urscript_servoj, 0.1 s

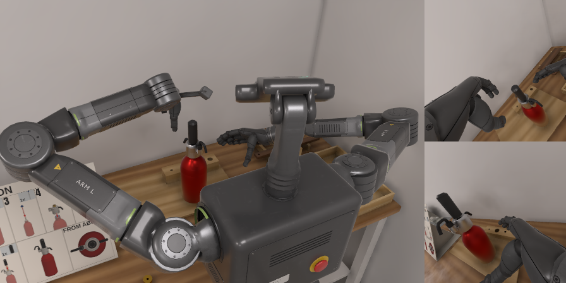R joints 81 69 -100 116 109 -13 35, 432 -131 183, -12 83 -55, 99 14 0, 96, tips 16 -27 114, 21 120 115, 4 121 116, -12 120 113, -28 116 93. L joints 125 42 -94 123 78 -68 68, 419 63 384, 18 -10 -98, -92 34 -21, 51, tips 15 -14 124, 24 -80 126, 6 -80 125, -10 -40 66, -21 -40 60. Torso joints 364. Base. Camera -443 359 1002, 71 -34 -61, -43 -90 1
servoj([1.4148, 1.2036, -1.7414, 2.0266, 1.9007, -0.2248, 0.6147]) # right
rq_move(0) # right
set_thumb([0.016, -0.027, 0.114]) # right
set_index([0.021, 0.120, 0.115]) # right
set_middle([0.004, 0.121, 0.116]) # right
set_ring([-0.012, 0.120, 0.113]) # right
set_little([-0.028, 0.116, 0.093]) # right
servoj([2.1796, 0.7346, -1.6397, 2.1398, 1.3685, -1.1925, 1.1925]) # left
rq_move(121) # left
set_thumb([0.015, -0.014, 0.124]) # left
set_index([0.024, -0.080, 0.126]) # left
set_middle([0.006, -0.080, 0.125]) # left
set_ring([-0.010, -0.040, 0.066]) # left
set_little([-0.021, -0.040, 0.060]) # left
set_torso([0.364])
set_base([0.000, 0.000, 0.0000])

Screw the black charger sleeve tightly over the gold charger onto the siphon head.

servoj([1.3292, 1.2989, -1.6223, 2.0489, 2.0645, -0.3035, 0.4272]) # right
set_thumb([0.015, -0.027, 0.114]) # right
set_little([-0.028, 0.118, 0.092]) # right
servoj([2.2008, 0.7979, -1.6280, 2.2085, 1.3401, -1.2180, 1.2609]) # left
set_base([0.000, 0.000, 0.0001])
